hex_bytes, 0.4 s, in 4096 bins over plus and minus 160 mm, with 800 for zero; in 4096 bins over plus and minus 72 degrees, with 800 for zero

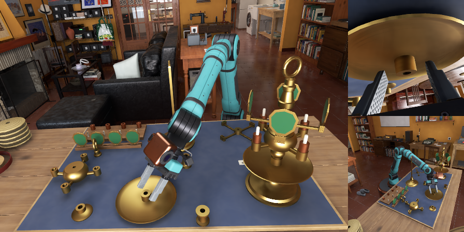R -118 513 497, -55 71 -44, 63 1 -78, 56. Base. Camera 1405, -4 47 88, 100 8 0

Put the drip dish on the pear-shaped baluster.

80480583E7F68047F67D9800800800
